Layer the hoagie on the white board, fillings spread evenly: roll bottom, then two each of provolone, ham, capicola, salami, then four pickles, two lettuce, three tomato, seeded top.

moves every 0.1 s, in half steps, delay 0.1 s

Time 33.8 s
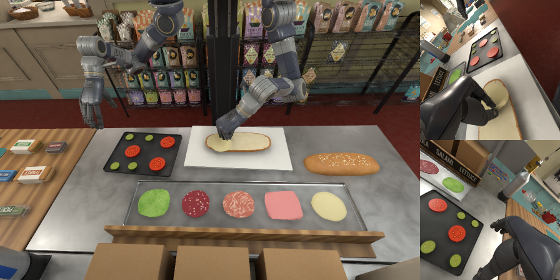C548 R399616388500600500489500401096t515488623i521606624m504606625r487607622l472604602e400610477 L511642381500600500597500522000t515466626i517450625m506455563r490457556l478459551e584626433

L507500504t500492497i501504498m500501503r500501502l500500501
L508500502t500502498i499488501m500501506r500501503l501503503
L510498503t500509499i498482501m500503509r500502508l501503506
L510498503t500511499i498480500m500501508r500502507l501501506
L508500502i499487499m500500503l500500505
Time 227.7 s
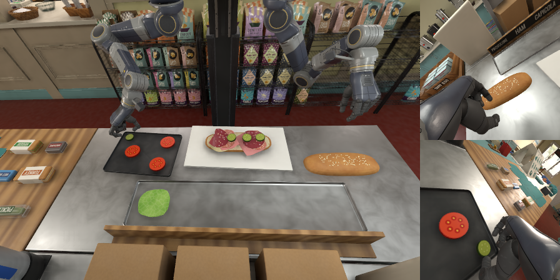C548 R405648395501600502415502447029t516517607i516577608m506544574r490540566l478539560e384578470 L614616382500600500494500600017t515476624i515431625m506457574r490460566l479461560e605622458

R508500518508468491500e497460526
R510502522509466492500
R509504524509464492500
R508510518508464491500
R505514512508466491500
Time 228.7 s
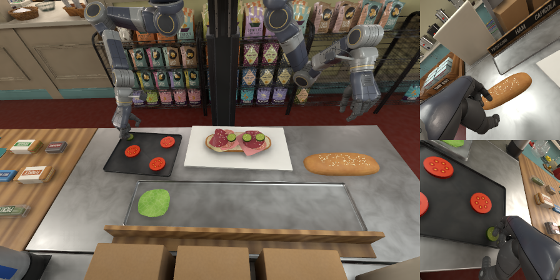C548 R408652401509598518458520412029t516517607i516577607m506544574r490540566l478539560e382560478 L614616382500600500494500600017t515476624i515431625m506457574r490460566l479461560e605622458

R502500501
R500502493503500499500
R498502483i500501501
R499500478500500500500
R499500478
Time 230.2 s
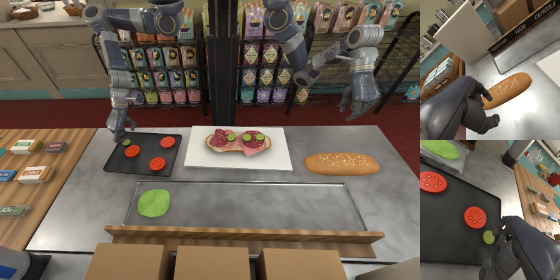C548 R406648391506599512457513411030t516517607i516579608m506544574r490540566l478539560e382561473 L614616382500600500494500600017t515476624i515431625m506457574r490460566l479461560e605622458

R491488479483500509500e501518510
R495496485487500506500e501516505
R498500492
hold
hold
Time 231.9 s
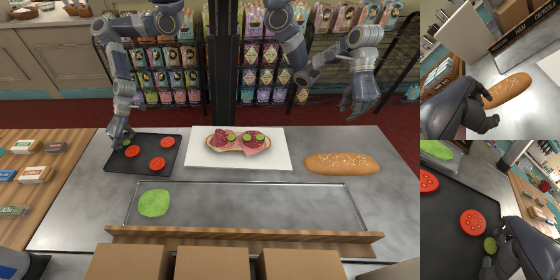C548 R404655386500600501456501410028t516517607i516577607m506544574r490540566l478539560e383573475 L614616382499600500494500600017t515476624i515431625m506457574r490460566l479461560e605622458

Rt501505500i500496501
hold
Rt500504500i500496501
Ri500496501
hold
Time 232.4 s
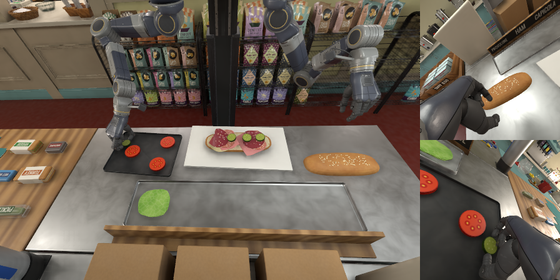C548 R404655386500600500456501410022t516522606i517573607m506544574r490540566l478539560e383574475 L614616382499600500494500600017t515476624i515431625m506457574r490460566l479461560e605622458

Rt500499500i500499501l501500499
Ri500499501m500500497r500501498l501500498
Rt501500500i500498501r500500497l501500497
R501500505m500500497r500500497
R501492505t500501500m500500497r500500497l500500498
R501480503t500502500i500498500l500501498e497480498
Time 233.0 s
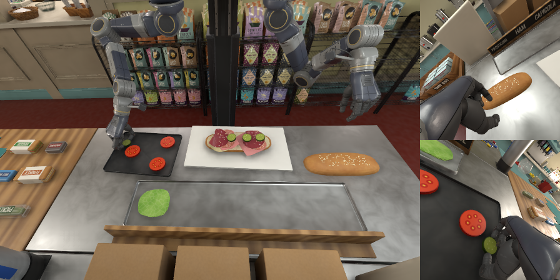C548 R404655386501600501456501410020t517522606i517570607m506544570r490540563l479539557e383573475 L614616382500600500494500600017t515476624i515431625m506457574r490460566l479461560e605622458

R499466502t500502500m500500498r500501498e495464497
R499450502t500502500
R502444501
R501462503i500499500m500500501r500500501l500500501
R501486503t500501500
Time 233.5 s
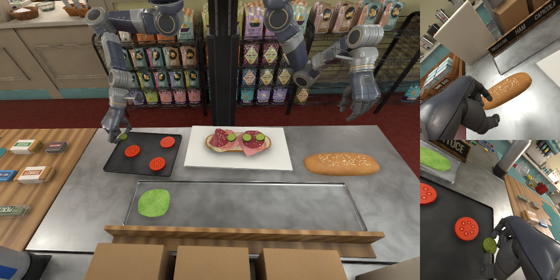C548 R404644386501600501456501410018t517523606i517569607m506544569r490541561l479540555e382565475 L614616382500600500494500600017t515476624i515431625m506457574r490460566l479461560e605622458

Rm500500502r500500502l500499502
Rm500500502
R502496501m500500502r500500502
R504474500l500500501
R511450502m500500501
R534440501m500500501e500460488
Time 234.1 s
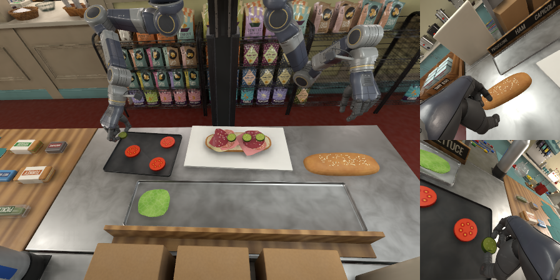C548 R404642386501600501456501410018t517524607i517569607m506544572r491541564l479539557e382562476 L613616382500600500494500600017t515476624i515431625m506457574r490460566l479461560e605622458

R561444498e497470473
R584466495m500500501r500500501l501500501e495494449
R597488496e497522429
R602498495e501530410
R604500496e511536398
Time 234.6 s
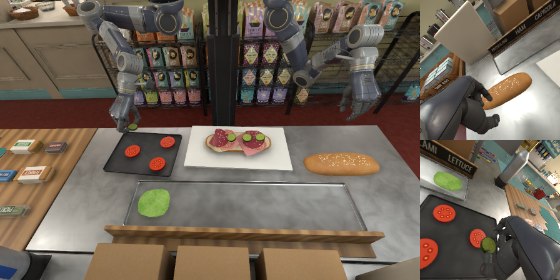C548 R422631385501600501456501410018t517524607i517569607m506544573r491541565l479539559e382558466 L614616382500600500494500600017t515476624i515431625m506457574r490460566l479461560e605622458

R604498496e520534389
R603500497497500501500e533532383
R605500498e547534379
R606500497500500500500e560538380
R604500496e573532385
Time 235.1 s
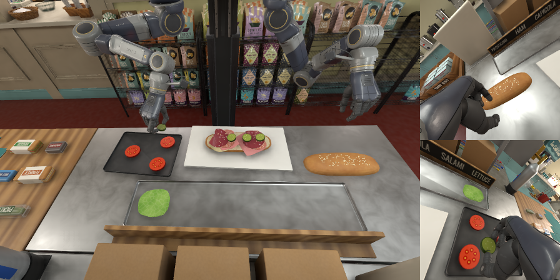C548 R450631384500600500456500410018t517524607i517569607m506544573r491541565l479539559e389567435 L614616382500600500494500600017t515476624i515431625m506457574r490460566l479461560e605622458

R603500497e584528394
R603500497e592526405
R604500496e601526417
R604498496e604520428
R601502496e606498436
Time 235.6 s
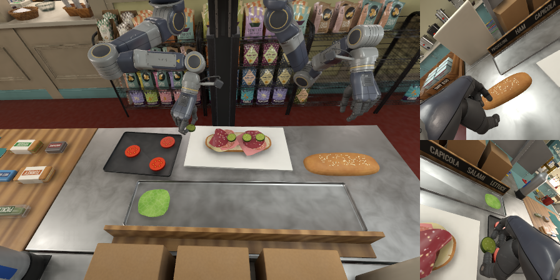C548 R479631382500600500456500410018t517524607i517569607m506544573r491541565l479539559e413575407 L614616382500600500494500600017t515476624i515431625m506457574r490460566l479461560e605622458

R593516498e601490450
R582530499e586504467
R556544500498498499500e562520485
R528548500
R508538502
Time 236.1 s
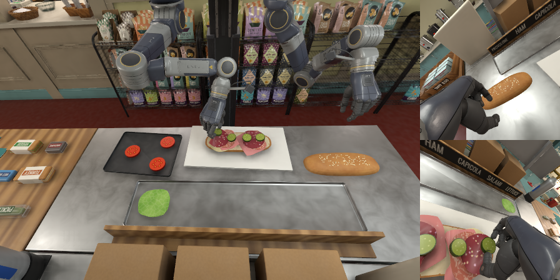C548 R503639381500600500456500410018t517524607i517569607m506544573r491541565l479539559e439578396 L614616382499600500494500600017t515476624i515431625m506457574r490460566l479461560e605622458

R499522502
R499510502
hold
hold
hold
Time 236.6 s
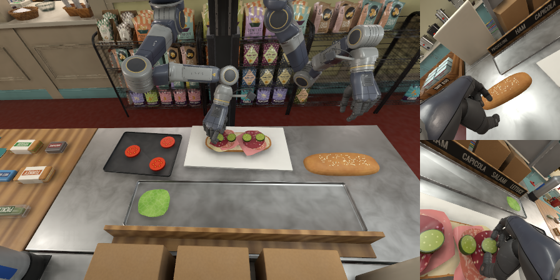C548 R504643381500600500457500410017t517524607i517569607m506544573r491541565l479539559e439580396 L614616382499600500494500600017t515476624i515431625m506457574r490460566l479461560e605622458

hold
hold
hold
R496498502
hold
hold
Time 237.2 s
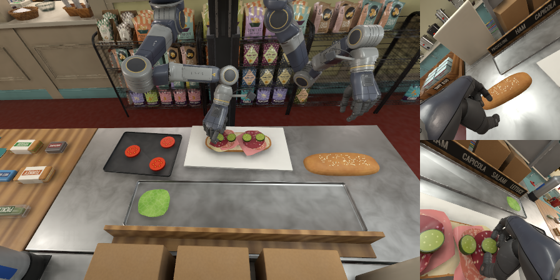C548 R503643381500600500457500410017t517524607i517569607m506544573r491541565l479539559e439580396 L614616382499600500494500600017t515476624i515431625m506457574r490460566l479461560e605622458

R497500501
hold
Rt500499500i500500501
Rt500497500i500503500m500500501
Rt499494500i499507500r500500501l500500501
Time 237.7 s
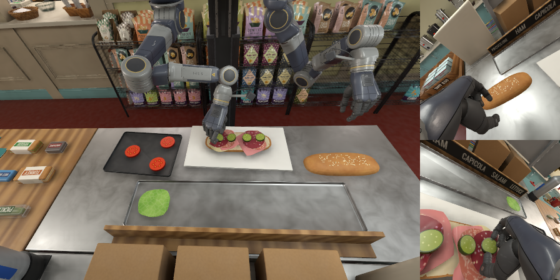C548 R503643381500600500457500410018t517524607i517569608m506544573r491541565l479539559e439580396 L614616382499600500494500600017t515476624i515431625m506457574r490460566l479461560e605622458

Rt499494500i499507499m500500501
Ri499505500
Rt500498500
R499494502
R499484502
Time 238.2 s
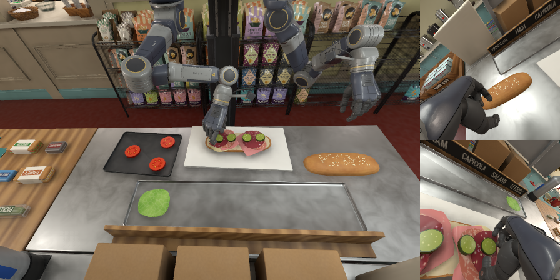C548 R503643381500600500457500410028t516517607i516577607m506544574r491541566l479539560e439580396 L614616382499600500494500600017t515476624i515431625m506457574r490460566l479461560e605622458

R499468502
R499452502e499476495
R498458503e499476495
R499478502
hold
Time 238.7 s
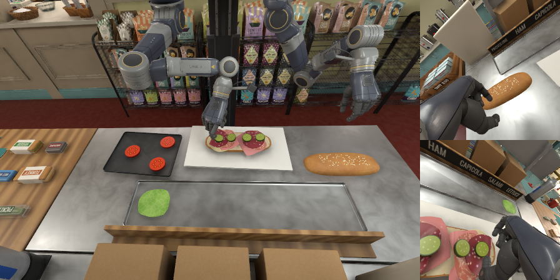C548 R503634381500600500457500410029t516517607i516577608m506544574r491541566l479539560e438576395 L614616382499600500494500600017t515476624i515431625m506457574r490460566l479461560e605622458

hold
hold
Rt501499501i500501502
Rt502495508i499507510
Rt502487515i498517516
Rt497478515i499522513
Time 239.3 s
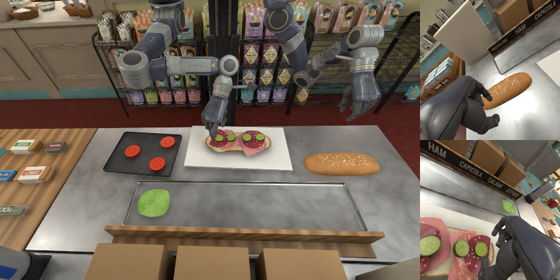C548 R503634381500600500457500410038t518511615i515586619m506544574r491541566l479539560e438576395 L614616382499600500494500600017t515476624i515431625m506457574r490460566l479461560e605622458

Rt498478508i501516506
Rt499485502
Rt500494500i501505500
Rt499497499
Rt499499500
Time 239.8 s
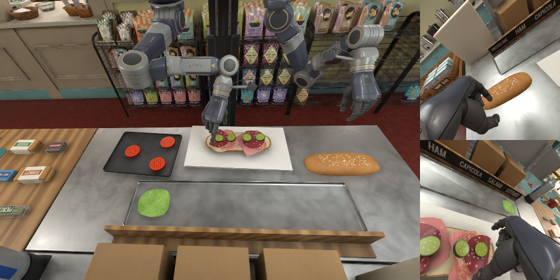C548 R503634381500600500457500410070t515489623i515605624m506544574r491541566l479539560e438576395 L614616382499600500494500600017t515476624i515431625m506457574r490460566l479461560e605622458

R496498502t500505501i500495501
R492484498500498500500t500510501i500489501
R485468489500494500500t500509501i499490501
R469468470500490500500t500506500i500493500
R450476450500488500500t500505500i500493500e433472519
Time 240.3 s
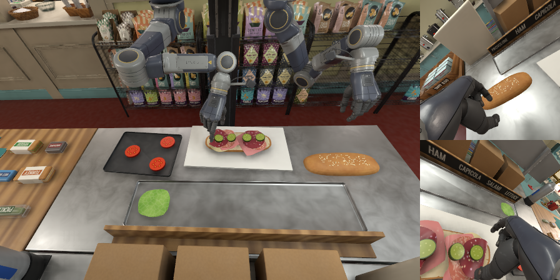C548 R501630379500600500460500409056t515498624i515595625m506544574r491541566l479539560e436574396 L614616382499600500494500600017t515476624i515431625m506457574r490460566l479461560e605622458

R434488434500486500500t500505500i500493500e421468528
R425496426500486500500t500506500i500493500
R422498423500486500500t500506500i500493500
R422498423498486499500t500505500i500493500e434488543
R422498423498486499500t500505500i500494500e445488540
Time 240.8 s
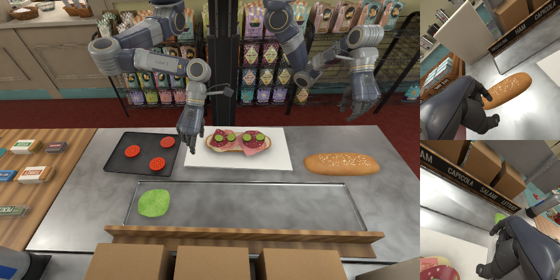C548 R483628359500600501472500404043t515506624i515584625m506544574r491541566l479539560e416568404 L614616382499600500494500600017t515476624i515431625m506457574r490460566l479461560e606622458

R422498423498486499500t500505500i500495500e457494535
R424498424498488499500t500504500i500495500e468494528
R424500424500488500500t500504500i500496500
R424506424500486500500t500504500i500496500
R427514426498486499500t500504500i500496500
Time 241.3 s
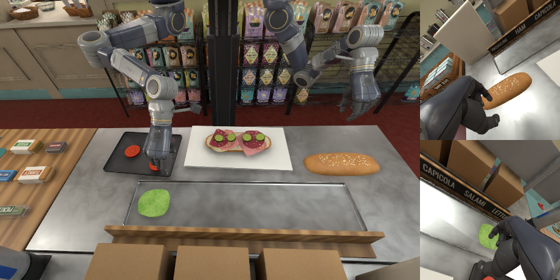C548 R462628337500600501484501401033t515512624i515576625m506544574r491541566l479539560e405565412 L614616382499600500494500600017t515476624i515431625m506457574r490460566l479461560e605622458

R438532439497486501500t500504500i500496500e497518505
R454552455497486501500t500504500i500496500e506528497
R476556474500488500500t500505500i500496500e508532498
R492548491500490500500e508528498
R498528499t500504500i500497500
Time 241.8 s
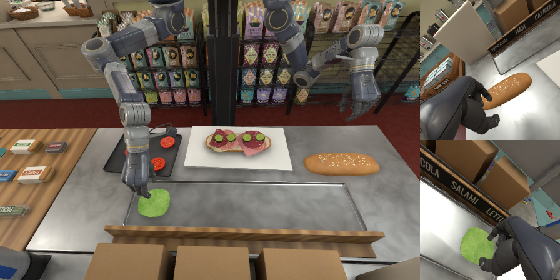C548 R449639324500600501496501400024t515518624i515570625m506544574r491541566l479539560e404571414 L614616382500600500494500600017t515476624i515431625m506457574r490460566l479461560e605622458

R501510503t500504500i500497500
R501500503t500504500i500497500
Rt500504500i500497500
Rt500504500i500497500
Rt500504500i500496500
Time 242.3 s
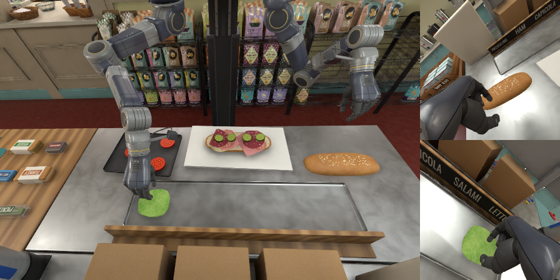C548 R449642324500600500498500400016t515524624i516566625m506544574r491541566l479539560e405574414 L614616382499600500494500600017t515476624i515431625m506457574r490460566l479461560e605622458

Rt500504500
R501498503t500505500i500496500
Rt500505500i500496500
Rt500504500i500496500
Rt499504500i500496500
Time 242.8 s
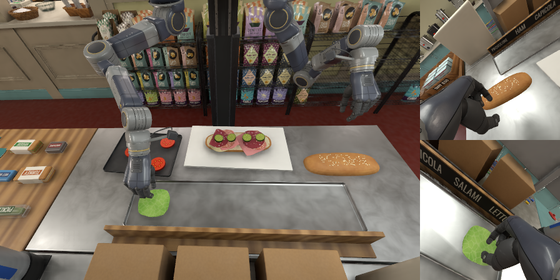C548 R449642324500600500498500400007t516531624i516561625m506544574r491541566l479539560e405574414 L614616382499600500494500600017t515476624i515431625m506457574r490460566l479461560e605622458

Rt499504500i500496500
Rt498491500
Rt497480500i500498500
Rt498480500
Rt498485499
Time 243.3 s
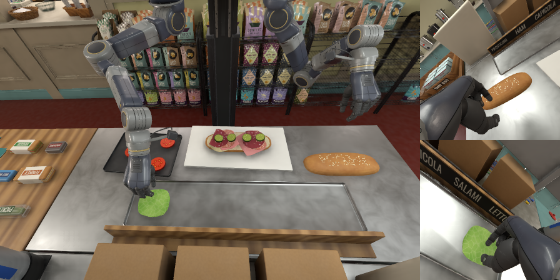C548 R449642324500600500497500400014t513521625i516556625m506544574r491541566l479539560e405574414 L614616382500600500494500600017t515476624i515431625m506457574r490460566l479461560e605622458

hold
hold
hold
hold
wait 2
R501512503500498500500
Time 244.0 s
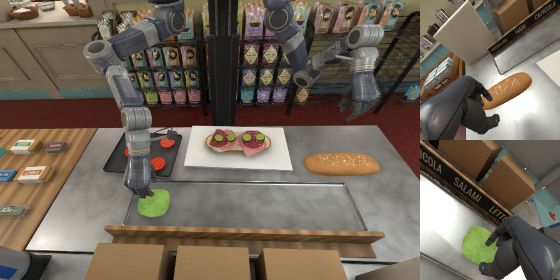C548 R449642324500600500497500400025t512510624i516556625m506544574r491541566l479539560e405574414 L614616382500600500494500600017t515476624i515431625m506457574r490460566l479461560e605622458

R501526503
R500534504
R498532503
R499524502
R501514503
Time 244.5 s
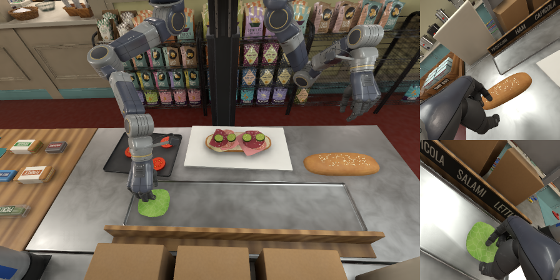C548 R449649324500600500498500400025t512510624i516556625m506544574r491541566l479539560e406578414 L614616382499600500494500600017t515476624i515431625m506457574r490460566l479461560e605622458

R501506503
hold
hold
Rt503517500
hold
Rt502515500
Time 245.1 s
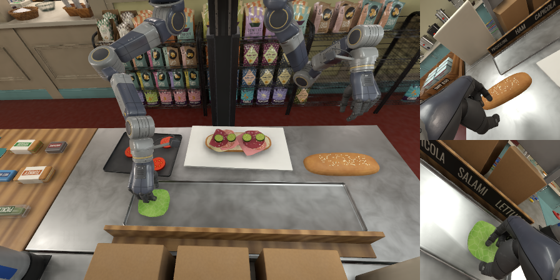C548 R449650324500600500498500400022t512513624i516556625m506544574r491541566l479539560e406579414 L614616382500600500494500600017t515476624i515431625m506457574r490460566l479461560e605622458

hold
hold
hold
hold
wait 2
R499500502506500501500t501503500i501496500
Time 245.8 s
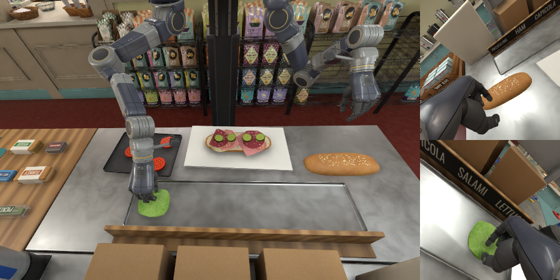C548 R449650324500600500498500400007t514528624i516556625m506544574r491541566l479539560e406579414 L614616382499600500494500600017t515476624i515431625m506457574r490460566l479461560e605622458

R500500500510500499500e512488484
R500500500507500500500t501504500i501495500
Rt500505500i500495499
Ri500495498
Rt500505500i501494498
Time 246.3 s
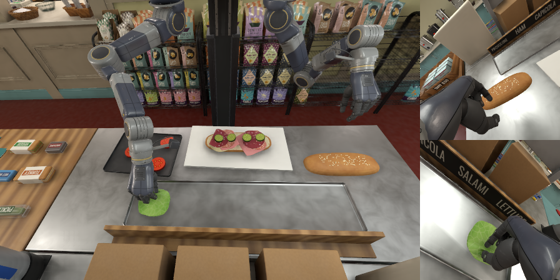C548 R449650324500600505498505400000t515532624i517550625m506544574r491541566l479539560e408577412 L614616382499600500494500600017t515476624i515431625m506457574r490460566l479461560e606622458

Rt500505500i500497499
Rt500505500i500499500
Rt500506500
Rt500507500i500498500
R499494502t500508499
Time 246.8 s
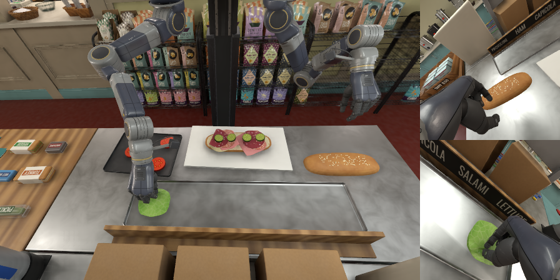C548 R449650324500600505498505400000t515536625i517550625m506544574r491541566l479539560e408577412 L614616382499600500494500600017t515476624i515431625m506457574r490460566l479461560e606622458

R499488502t500509499i500501500
R499476502t501507498i501497499
R499462502500498500500t501511496i501492497m500500498r499500498l500500499
R502444504500486500500t501514495i502488496m500500497r499500497l500500497
R506432506500474500500m500500497
